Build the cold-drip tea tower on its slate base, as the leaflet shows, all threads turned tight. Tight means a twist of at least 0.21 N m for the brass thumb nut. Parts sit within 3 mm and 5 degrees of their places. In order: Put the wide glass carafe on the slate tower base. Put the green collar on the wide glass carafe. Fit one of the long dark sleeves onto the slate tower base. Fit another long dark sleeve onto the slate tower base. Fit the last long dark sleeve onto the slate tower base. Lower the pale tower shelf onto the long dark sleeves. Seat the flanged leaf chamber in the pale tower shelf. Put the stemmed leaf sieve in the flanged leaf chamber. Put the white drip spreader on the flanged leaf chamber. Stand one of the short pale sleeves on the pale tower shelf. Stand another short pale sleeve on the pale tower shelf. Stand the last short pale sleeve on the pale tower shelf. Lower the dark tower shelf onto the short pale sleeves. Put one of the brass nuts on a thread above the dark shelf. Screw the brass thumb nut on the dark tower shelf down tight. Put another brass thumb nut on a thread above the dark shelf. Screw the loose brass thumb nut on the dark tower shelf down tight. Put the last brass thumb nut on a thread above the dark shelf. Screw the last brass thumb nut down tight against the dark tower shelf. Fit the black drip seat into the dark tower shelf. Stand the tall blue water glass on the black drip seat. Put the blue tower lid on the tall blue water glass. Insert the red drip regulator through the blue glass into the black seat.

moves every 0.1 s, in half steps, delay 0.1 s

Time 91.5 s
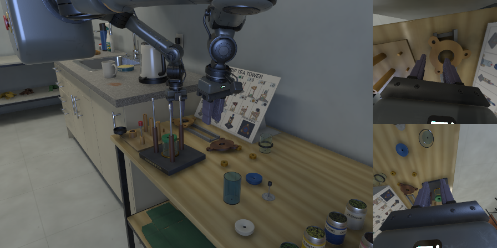C522 R516581445490599514421500439028e521492365 L486627578500600500597500526044e429508580

L500538500500498500500
L500534500
L500530500
L500518500
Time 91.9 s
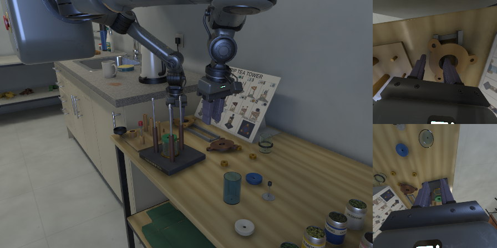C522 R516581445490599514421500439028e521492365 L486635578500600500596500527044e431515577

hold
hold
L500500500500500500478
hold
hold
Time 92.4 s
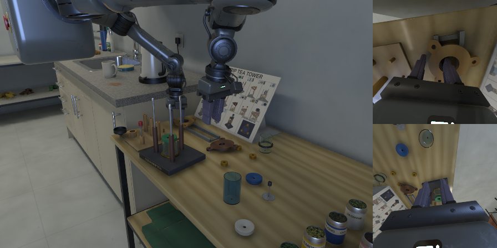C522 R516581445490599514421500439028e521492365 L486636578500600500596500527043e431516576

hold
hold
hold
hold
L499502498500500500493
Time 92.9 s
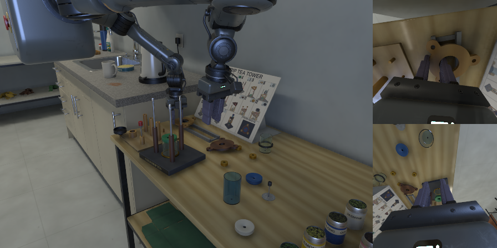C522 R516581445490599514421500439028e521492365 L486636578500600500596500527028e431516577

L499502498500500500504
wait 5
L499476498
L499450498
L502428504
L502418504e485442523
